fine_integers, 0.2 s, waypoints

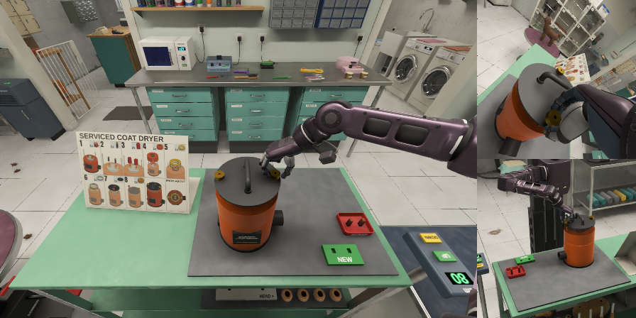R 481 -138 284, 0 -1 -100, 33 94 -1, 28, tips 13 19 104, 20 60 105, 5 59 105, -8 34 55, -18 33 50. Base. Camera 134 -11 653, 75 -6 -66, -8 -100 0
48139,-13800,28410,5255,30951,-201,2774,1274,1937,10426,1956,6000,10520,518,5940,10524,-834,3404,5521,-1795,3297,4965,0,0,0

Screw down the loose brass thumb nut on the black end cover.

48154,-13583,28362,-3069,31226,-36,2070,1274,2337,10426,1956,5600,10520,518,5440,10524,-844,3332,5461,-1739,3335,4951,-6,3,5
